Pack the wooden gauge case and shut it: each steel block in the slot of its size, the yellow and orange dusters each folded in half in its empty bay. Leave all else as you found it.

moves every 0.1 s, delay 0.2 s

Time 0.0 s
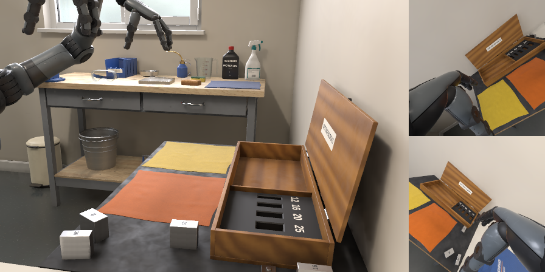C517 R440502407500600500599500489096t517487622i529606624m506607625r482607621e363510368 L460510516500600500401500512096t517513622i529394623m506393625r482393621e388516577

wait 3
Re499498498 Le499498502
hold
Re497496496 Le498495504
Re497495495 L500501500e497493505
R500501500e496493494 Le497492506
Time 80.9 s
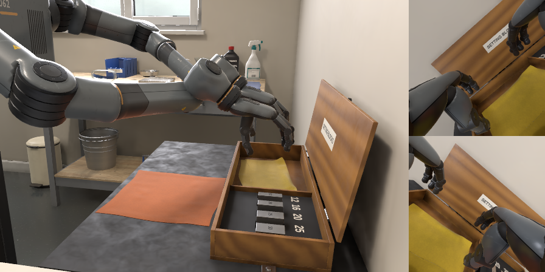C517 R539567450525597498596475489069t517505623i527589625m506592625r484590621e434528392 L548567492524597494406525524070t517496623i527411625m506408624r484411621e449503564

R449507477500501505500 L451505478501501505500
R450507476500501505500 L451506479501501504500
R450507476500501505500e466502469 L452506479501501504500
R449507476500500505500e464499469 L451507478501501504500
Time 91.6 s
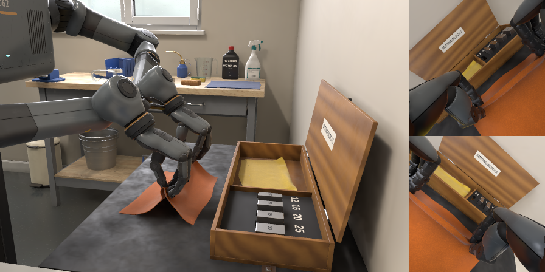C517 R486580422503600500599497484000t515526622i523539620m506541621r487547621e398532360 L497579466503600499405503530000t517475623i523460621m506459621r487453621e449511560

R500500500
hold
hold
hold
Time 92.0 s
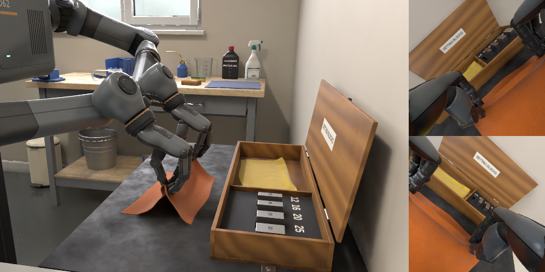C517 R486579422503600500599497484000t515526622i523539620m506541621r487547621e398531360 L497578466503600499405503530000t517475623i523460621m506459621r487453621e449511560

hold
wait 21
R503487504500499498500 L502487504500499499500
R507473509500498497500 L504474509499498497500
R511465515499497496500 L507465516499497496500
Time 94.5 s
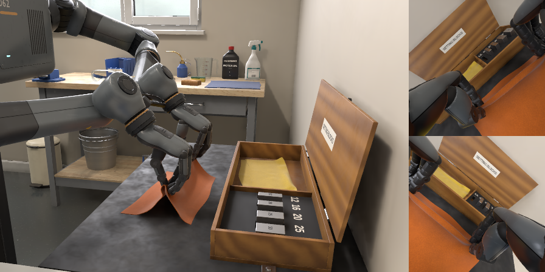C517 R486580422503600500599497484000t515526622i523539620m506541621r487547621e398531360 L497579466503600499405503530000t517475623i523460621m506459621r487453621e449511560

R513465521499497495500 L509465521499497496500
R517469530499497495500e529499515 L514470530499498496500e489477524
R521477538500498496500e535502523 L518478538499499496500e483477527
R523486543500500497500e537505532 L521487544499500496500e479480527
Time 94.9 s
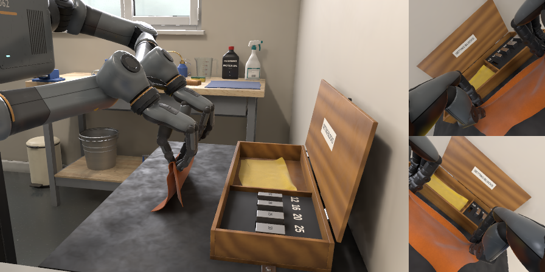C517 R490566428509600499599491487000t515526622i523539620m506541621r487547621e404530362 L500565472508600498404509526000t517475623i523460621m506459621r487453621e447505567

R524493545499500497500e535505536 L523494545499500497500
R527498542499500496500e531502536 L528498541499500497500
R532501533500500496500e526499532 L533501533499500496500
R538507517500500496500e519497523 L538507518499500496500
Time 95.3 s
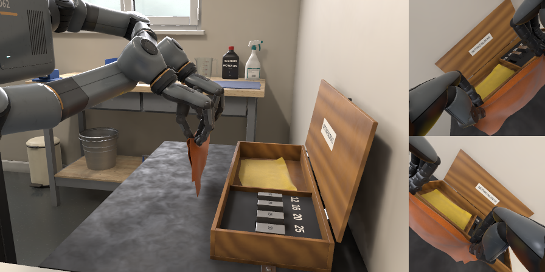C517 R501560445513599498598486489000t515526622i523539620m506541621r487547621e420532374 L509559489514599497404514525000t517475623i523460621m506459621r487453621e439496578

R540513502500500496500e513496515 L540513503499500497500
R539515494500500496500 L538515495500500497500
R535516492 L535516493500500497500
R532517492501499497500 L532517493499500497500
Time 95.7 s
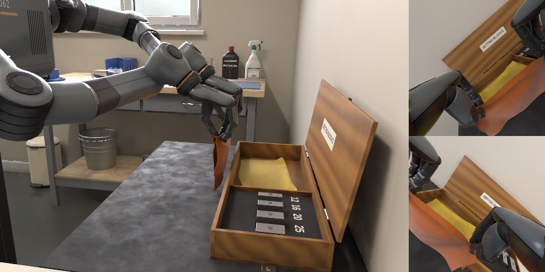C517 R516562454519598497598481489000t515526622i523539620m506541621r487547621e429530386 L525562498519598495405519525000t517475623i523460621m506458621r487453621e439497578

R530517493500499496500 L530517494499500497500
R529518493500500496500 L529518494499500497500
R528519492500500497500 L527518494500500497500
R527519493500500496500 L526518494500500496500e510516478
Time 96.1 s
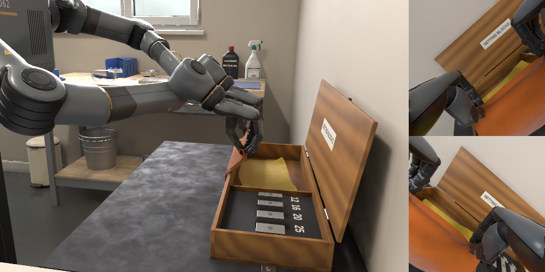C517 R531569452522597497597477489000t515527622i523539620m506541621r487547621e432530391 L540569495522597494406523525000t517475623i523460621m506458621r487453621e446504569

R525518493500500496500 L525518494499500496500e509516477
R522517494500500496500 L522516495499500496500
R520515494500500496500 L520515496499500496500
R518514494500500497500 L519514496499500497500
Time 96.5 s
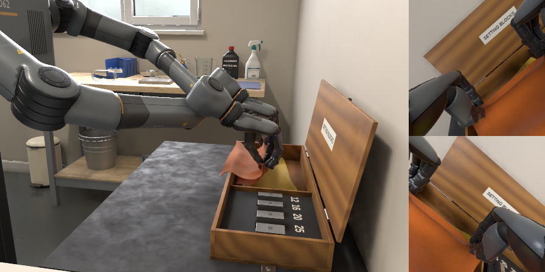C517 R542577449527596497596473489000t515527622i523539620m506541621r487547621e435529398 L551576493526596493407527525000t517475623i523459621m506458621r487453621e450511559

R518514494500500497500 L518513496499500497500
R517513495500500497500 L517511496499499497500
R515512495500500497500 L515511497500499497500
R509507496 L509506498500500498500
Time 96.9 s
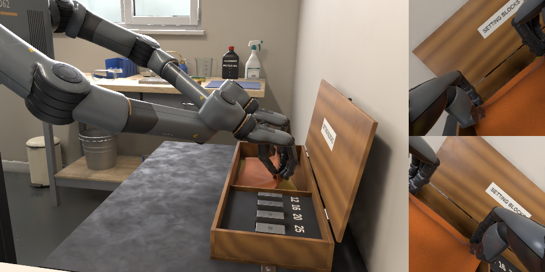C517 R551583448531595497594469489000t515527622i523539620m506541621r487547621e437529406 L560582492530595492408531524000t517475623i523459621m506458621r487453621e452517550

R503502498 L502502499
hold
hold
hold
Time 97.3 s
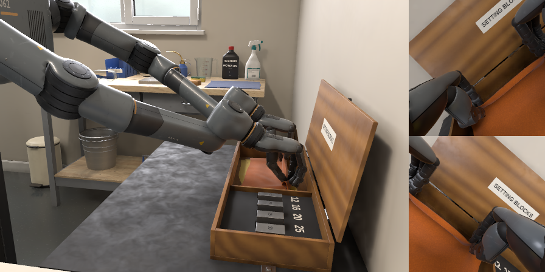C517 R556586447533594497594466490000t515527622i523539620m506541621r487547621e438528411 L564586491532594492409534524000t517475623i523459621m506458621r487453621e453521544

hold
R500501499
R500501498
hold
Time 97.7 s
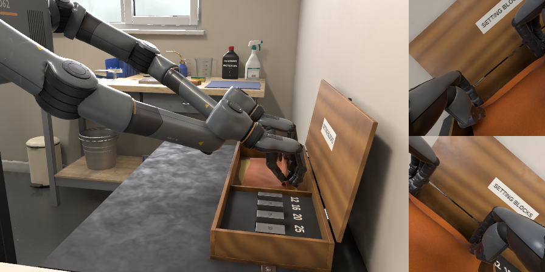C517 R555586447534594497594466489000t515527622i523539620m506541621r487547621e438528411 L564586491533594492409534524000t517475623i523459621m506458621r487453621e452521544

hold
hold
hold
R498487500e502496489 L500487500
R497474500e503493480 L499474501
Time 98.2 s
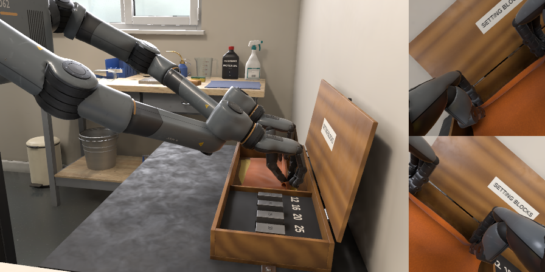C517 R556587446533594497594466489000t515527622i523539620m506541621r487547621e438528411 L564586491533594492409534524000t517475623i523459621m506458621r487453621e452521544

R497466500 L499466501
R498465500 L499466500i499508496
R501464500 L502464500e506474511
R503465500 L504465500e506473508
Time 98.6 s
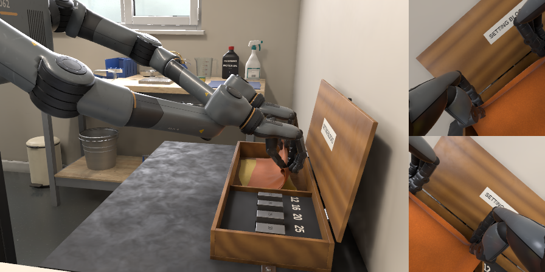C517 R555576446534594497594466489000t515527622i523539620m506541621r487547621e439526405 L564575491533594492409534523000t517474623i523459621m506458621r487453621e453515549

R505465499 L507465499t502478493
R505466498 L509466498
R506469499 L509469498
R505475499 L508475499
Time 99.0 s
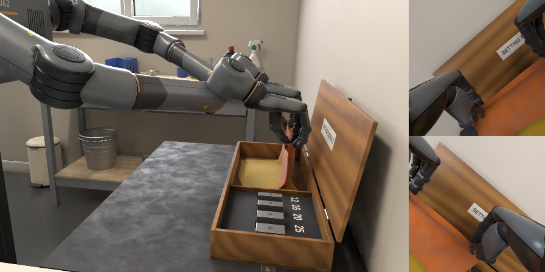C517 R556561446533594497594466489000t515527622i523539620m506541621r487547621e441521401 L566560490533594491409534524000t517474623i523459621m506458621r487453621e456505552

R503485500 L505486500
L502495500
hold
R500500499
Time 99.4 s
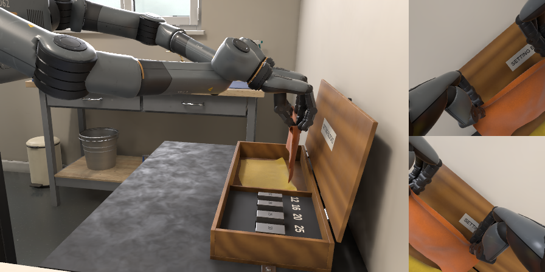C517 R558552446533594497594467490000t515527622i523539620m506541621r487547621e443517401 L569551490533594492409534524000t517474623i523459621m506458621r487453621e458499551

hold
hold
hold
hold
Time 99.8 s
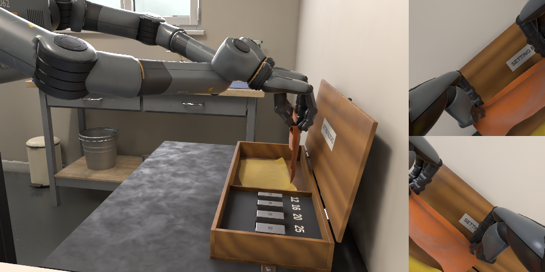C517 R558552446533594497594466490000t515527622i523539620m506541621r487547621e443517401 L569551490533594492409534524000t517474623i523459621m506458621r487453621e458499551

hold
hold
hold
hold
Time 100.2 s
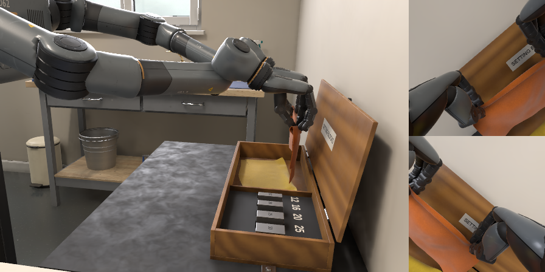C517 R558552446533594497594466490000t515527622i523539620m506541621r487547621e443517401 L569551490533594492409534524000t517474623i523459621m506458621r487453621e458499551

hold
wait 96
R505503497 L503503498
R509507494 L506507496
R510509493 L506509494
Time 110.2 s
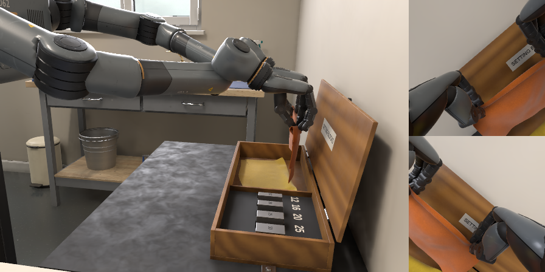C517 R558552446533594497594466490000t515527622i523539621m506541621r487547621e443517401 L569551490533594492409534524000t517474623i523459621m506458621r487453621e458499551

R508510494 L504510495
R500510497 L498510498
R492510500 L491510501
R489511502 L488511503
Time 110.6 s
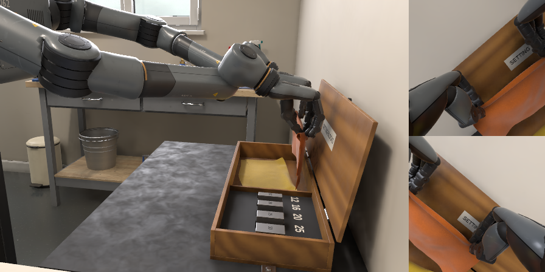C517 R562556443533594497594467490000t515527622i523539621m506541621r487547621e444517403 L571555488533594492409534524000t517474623i523459621m506458621r487453621e459501547

R489511502e496506492 L489512502
R490513501 L490513502
R491513501 L491513502e496504507
R493514501500500501500 L492513502
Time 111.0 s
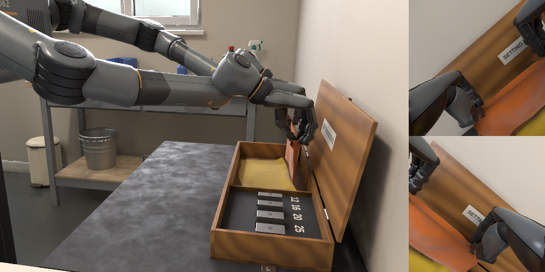C517 R558560444533594497594466489000t515527622i523539621m506541621r487547621e442520401 L568559488533594492409534524000t517474623i523459621m506458621r487453621e457505550

R495514501500500501500 L492513501500500501500
R494514501500500503500 L491515502501500503500
R492515501501500504500 L489515502501500504500
R489515502501500506500 L486515503501500506500
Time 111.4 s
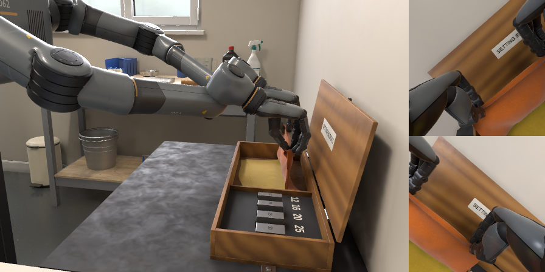C517 R555566444533594496594467489000t515527622i523539621m506541621r487547621e440523400 L564565489532594492409533524000t517474623i523459621m506458621r487453621e455507552

R486515502501500507500 L483516503502500507500
R485515503501500507500 L482515504502500507500
R484516502501500508500 L481515504502500508500
R484515503500500508500 L481515503502500508500
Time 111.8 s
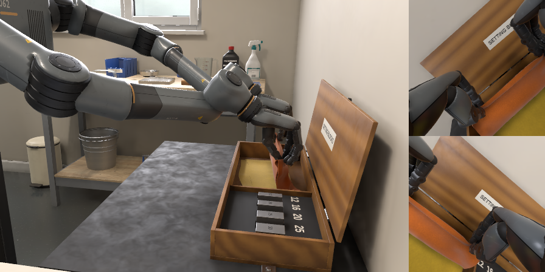C517 R550573445525597498596475489000t515527622i523539621m506541621r487547621e439525400 L558572490525597494406526524000t517474623i523459621m506458621r487453621e454507553

R485514502500500508500 L482514503502500508500
R484514503501500509500 L481514504502500509500
R484514503501500509500e500500498 L481513504502500509500e502491502
R485513503501500509500 L482512504503500509500
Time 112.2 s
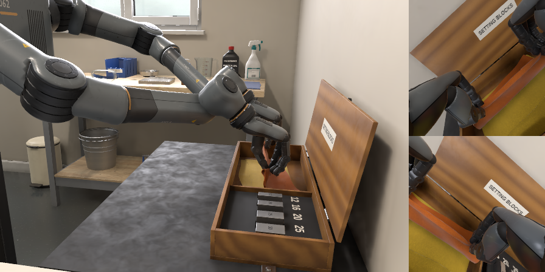C517 R543580447514599499598486489000t515527622i523540621m506541621r487547621e437527399 L549579491514599497404514525000t517474623i523459621m506458622r487453621e454506556

R487511502501500508500 L485511503502500508500
R492507501 L491507502
R497502500
hold
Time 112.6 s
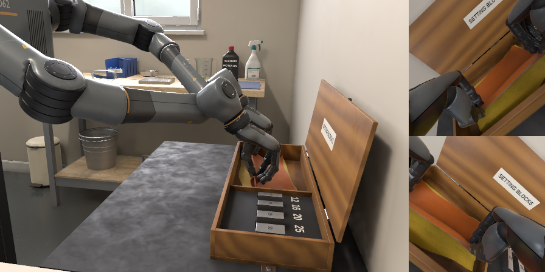C517 R536586448501600500599499488000t515527622i523540621m506541621r487547621e437527399 L541585493501600500403501525000t517474623i523459621m506458622r487453621e454504557

L500499500
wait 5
R501499499 L501499500
R507493498500500496500 L508492498499500496500
R514486497499500492500 L516485497498500492500
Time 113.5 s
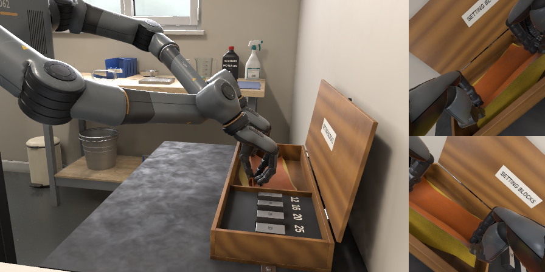C517 R535586448500600500599500488000t515527622i523540621m506541621r487547621e437527399 L540585493500600500403500525000t517474623i523459621m506458622r487453621e454504557

R517482496499499489500 L520482497498500489500
R518481496499499488500 L521481497498500488500
R519481496498500488500 L522479496497501488500
R519481496498500489500 L522480496497501489500
